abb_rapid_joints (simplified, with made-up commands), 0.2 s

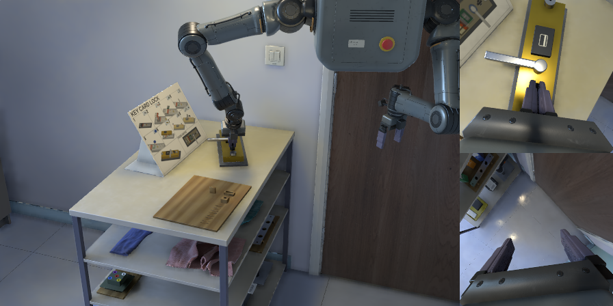R joints -34 6 -20 124 34 -82 127, 235 -176 107, 9 7 -99, 63 -78 1, 94. L joints -27 80 -43 110 9 -29 -94, 255 457 73, 45 7 -89, 14 -99 0, 6. Torso joints 607. Base. Camera -1853 307 1040, 90 7 -43, 7 -100 -1
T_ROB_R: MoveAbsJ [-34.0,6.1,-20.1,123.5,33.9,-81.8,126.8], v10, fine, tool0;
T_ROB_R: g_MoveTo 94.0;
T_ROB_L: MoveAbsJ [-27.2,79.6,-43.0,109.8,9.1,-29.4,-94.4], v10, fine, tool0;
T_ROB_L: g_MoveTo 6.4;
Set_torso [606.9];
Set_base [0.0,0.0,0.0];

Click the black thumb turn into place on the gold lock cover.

T_ROB_L: MoveAbsJ [-26.9,78.7,-43.1,109.0,9.1,-29.1,-95.0], v30, fine, tool0;
T_ROB_L: g_MoveTo 0.0;
Set_base [0.0,-0.1,0.0];
